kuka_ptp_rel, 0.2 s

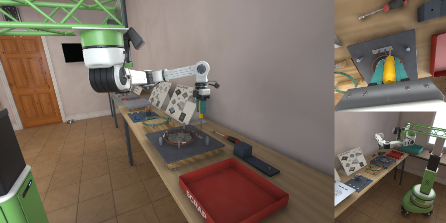R joints -58 82 82 98 -84 -99 144, 790 67 211, -2 0 -100, -5 -100 0, 27. Torso joints 456. Base. Camera 281 -658 479, 37 88 -29, 91 -40 -5

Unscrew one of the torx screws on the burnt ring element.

PTP_REL {A1 -0.23, A2 -1.02, A3 0.85, A4 0.12, A5 1.11, A6 0.70, A7 0.15}
GRIP(0.5)
